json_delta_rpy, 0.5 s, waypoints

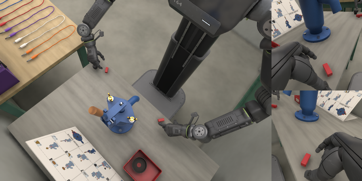R 296 -299 57, -29 41 -86, 81 58 1, 30, tips 13 10 104, 12 69 105, 5 37 62, -8 34 56, -17 32 50. L 300 188 58, -30 -40 -86, -80 60 0, 52, tips 13 7 104, 12 -79 106, 5 -36 62, -9 -33 56, -18 -32 50. Base. Camera 616 144 962, -34 -20 -92, -68 73 9

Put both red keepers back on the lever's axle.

{"right": {"position": {"x": -0.4, "y": 26.9, "z": -36.0}, "grip": 0.37, "thumb": {"thumb_x": 0.0, "thumb_y": 0.5, "thumb_z": 0.0}, "index": {"index_x": -0.1, "index_y": 0.0, "index_z": 0.0}, "middle": {"middle_x": -0.1, "middle_y": 0.1, "middle_z": 0.3}, "ring": {"ring_x": -0.2, "ring_y": 0.1, "ring_z": 0.3}, "little": {"little_x": -0.1, "little_y": 0.1, "little_z": -0.9}}, "left": {"position": {"x": 0.4, "y": -26.9, "z": -38.0}, "rotation": {"roll": 0.2, "pitch": -0.6, "yaw": -1.0}, "grip": 0.43, "thumb": {"thumb_x": 0.1, "thumb_y": -11.8, "thumb_z": 0.5}, "index": {"index_x": 0.3, "index_y": 9.4, "index_z": -0.3}, "middle": {"middle_x": 0.0, "middle_y": 0.0, "middle_z": -0.2}, "ring": {"ring_x": 0.1, "ring_y": -0.1, "ring_z": 0.6}, "little": {"little_x": 0.4, "little_y": 0.0, "little_z": -0.5}}, "base": {"forward": 0.0, "left": -0.1, "turn_left": 0.0}}
